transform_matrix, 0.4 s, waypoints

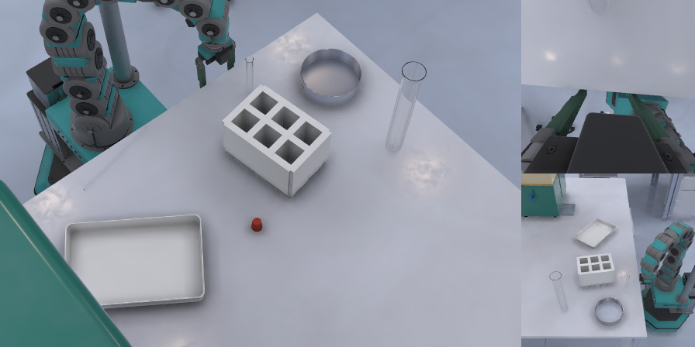R 293 248 720, 0 0 -100, 0 -100 0, 80. Camera 1335 -492 2391, -38 33 -86, 64 77 1
matrix: 1.000 0.000 0.001 0.293 0.000 -1.000 -0.002 0.248 0.001 0.002 -1.000 0.720; gripper: 0.080

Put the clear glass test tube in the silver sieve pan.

matrix: 0.974 0.106 0.199 0.278 0.102 -0.994 0.027 0.244 0.200 -0.006 -0.980 0.771; gripper: 0.068
